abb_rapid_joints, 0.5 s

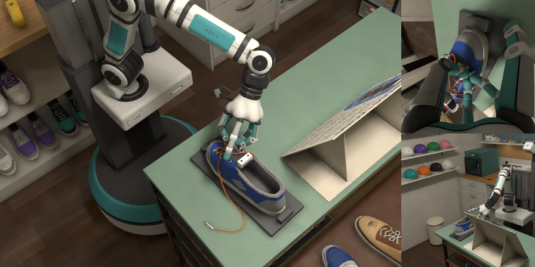R joints -21 13 98 -37 76 -15, 574 42 85, 16 -57 -81, 70 64 -31, 4, tips 0 -9 133, 95 -31 142, 7 9 134, -6 7 134, -95 -31 142. Torso joints 454. Base. Camera 1087 -420 1114, -48 33 -81, 66 75 -8
MoveAbsJ [-21.1,12.6,98.3,-37.0,76.2,-15.3], vmax, fine, tool0;
g_MoveTo 3.7;
Set_thumb [0.0,-9.0,133.2];
Set_index [94.8,-30.8,142.1];
Set_middle [7.1,8.7,134.0];
Set_ring [-6.0,7.1,133.5];
Set_little [-95.3,-30.9,142.1];
Set_torso [453.8];
Set_base [0.0,0.0,0.0];

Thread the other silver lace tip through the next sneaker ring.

MoveAbsJ [-19.7,13.1,95.8,-31.0,78.1,-15.0], vmax, fine, tool0;
g_MoveTo 0.0;
Set_thumb [0.0,-5.1,130.3];
Set_index [94.1,-30.4,142.5];
Set_middle [3.7,5.0,130.7];
Set_ring [-3.3,4.3,130.5];
Set_little [-94.2,-30.5,142.9];
Set_base [-0.1,0.1,0.0];
